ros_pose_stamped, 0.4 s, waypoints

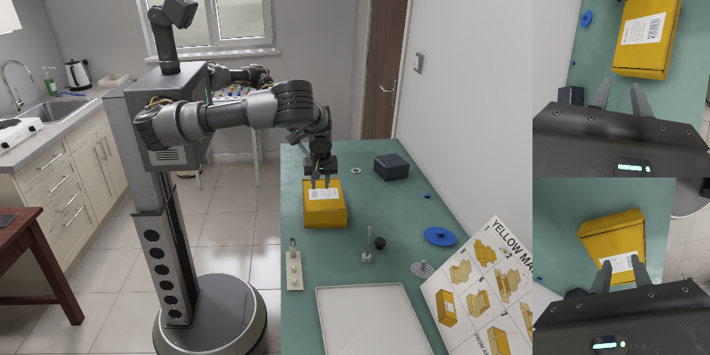R 529 -64 177, 3 26 -96, -100 1 -3, 35. L 519 201 179, 52 -53 -67, -79 1 -61, 35. Base. Camera 429 -1123 829, -7 86 -50, 100 5 -7
right_pose: {position: {x: 0.5288, y: -0.0644, z: 0.1770}, orientation: {x: -0.697, y: 0.704, z: 0.084, w: 0.104}}
right_gripper: {position: 0.0350}
left_pose: {position: {x: 0.5186, y: 0.2006, z: 0.1789}, orientation: {x: -0.578, y: 0.709, z: -0.403, w: 0.037}}
left_gripper: {position: 0.0350}
base: {forward: 0.0000, left: 0.0000, turn_left: 0.000}

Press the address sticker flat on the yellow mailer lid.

right_pose: {position: {x: 0.5410, y: -0.1342, z: 0.2091}, orientation: {x: -0.696, y: 0.706, z: 0.089, w: 0.093}}
left_pose: {position: {x: 0.5208, y: 0.2421, z: 0.1945}, orientation: {x: -0.594, y: 0.708, z: -0.381, w: 0.029}}
